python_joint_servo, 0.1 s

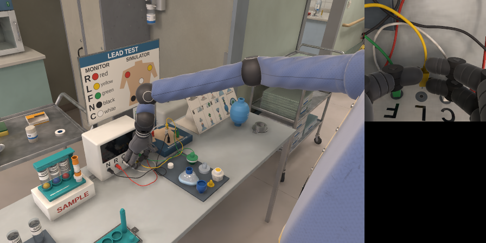R joints 73 17 -91 77 -71 -26 49, 889 7 50, 25 1 -97, -11 99 -2, 3, tips 0 -15 159, 15 9 160, -15 12 162. Torso joints 810. Base. Camera 31 584 862, 61 -61 -50, -69 -72 2
arm.servo_j([1.281, 0.301, -1.588, 1.339, -1.247, -0.454, 0.856])
arm.gripper.move(0.003)
arm.move_thumb(0.000, -0.015, 0.159)
arm.move_index(0.015, 0.009, 0.160)
arm.move_middle(-0.015, 0.012, 0.162)
torso.move(0.810)
base.move(0.000, 0.000, 0.000)

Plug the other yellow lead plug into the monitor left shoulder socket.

arm.servo_j([1.282, 0.299, -1.588, 1.333, -1.246, -0.453, 0.850])
arm.gripper.move(0.000)
arm.move_thumb(0.000, 0.003, 0.147)
arm.move_index(0.015, -0.005, 0.151)
arm.move_middle(-0.015, -0.005, 0.152)
